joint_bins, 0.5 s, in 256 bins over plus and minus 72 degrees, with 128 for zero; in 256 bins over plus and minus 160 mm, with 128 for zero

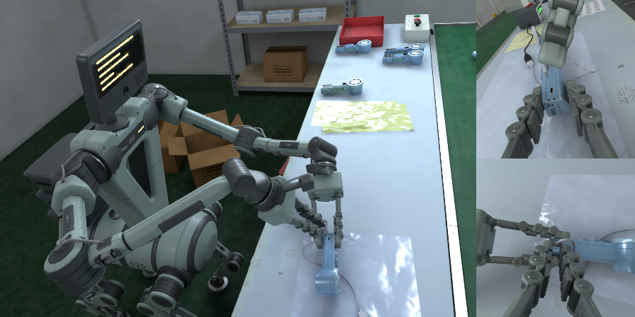R joints 103 51 -85 89 -86 67 -141, 700 -202 99, 51 34 -79, 11 -94 -33, 10. L joints 64 1 -38 60 -94 61 -55, 717 -184 42, 19 -92 -34, -98 -16 -12, 28. Torso joints 141. Camera 819 -793 745, -34 73 -59, 94 32 -15

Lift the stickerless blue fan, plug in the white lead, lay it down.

136 124 131 120 133 137 126 11 155 123 122 110 128 149 136 0 128
